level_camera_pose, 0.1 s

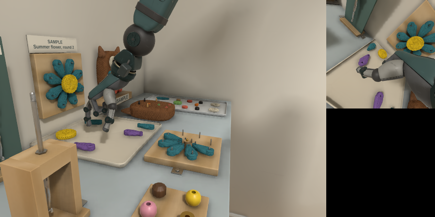R -146 203 522, 12 99 -3, -96 12 26, 43, tips 68 20 113, 21 42 63, 4 115 126. Base. Camera 259, 1 29 96, 100 -3 0
R463551381512599497404512526043t500500500i500500500m500500500 B500500500

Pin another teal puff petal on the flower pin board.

R463551381512599497404512526056i500499501m500526486
